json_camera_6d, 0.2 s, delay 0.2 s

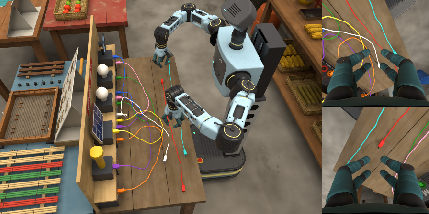R 4 -275 1611, -1 62 78, -72 54 -43, 21, tips 18 -19 131, 19 19 131, -19 19 131, -19 -19 131. L 61 77 1300, 0 61 79, 89 36 -28, 22, tips 19 19 131, 19 -19 131, -19 -19 131, -19 19 131. Base. Camera 1229, 0 -62 -79
{"right": {"position": [0.004, -0.275, 1.611], "rotation": [0.694, 0.567, -0.444, -0.720, 0.542, -0.434], "gripper": 0.021, "thumb": [0.018, -0.019, 0.131], "index": [0.019, 0.019, 0.131], "middle": [-0.019, 0.019, 0.131], "ring": [-0.019, -0.019, 0.131]}, "left": {"position": [0.061, 0.077, 1.300], "rotation": [0.458, -0.706, 0.541, 0.889, 0.362, -0.281], "gripper": 0.022, "thumb": [0.019, 0.019, 0.131], "index": [0.019, -0.019, 0.131], "middle": [-0.019, -0.019, 0.131], "ring": [-0.019, 0.019, 0.131]}, "base": [0.000, 0.000, 0.000]}

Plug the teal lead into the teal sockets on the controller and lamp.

{"right": {"position": [0.035, -0.327, 1.666], "rotation": [0.426, 0.710, -0.561, -0.905, 0.334, -0.264], "gripper": 0.021, "thumb": [0.018, -0.019, 0.131], "index": [0.019, 0.019, 0.131], "middle": [-0.019, 0.019, 0.131], "ring": [-0.019, -0.019, 0.131]}, "left": {"position": [0.091, 0.133, 1.304], "rotation": [0.178, -0.778, 0.603, 0.984, 0.140, -0.110], "gripper": 0.022, "thumb": [0.019, 0.019, 0.131], "index": [0.019, -0.018, 0.131], "middle": [-0.019, -0.019, 0.131], "ring": [-0.019, 0.019, 0.131]}, "base": [0.000, 0.000, 0.000]}
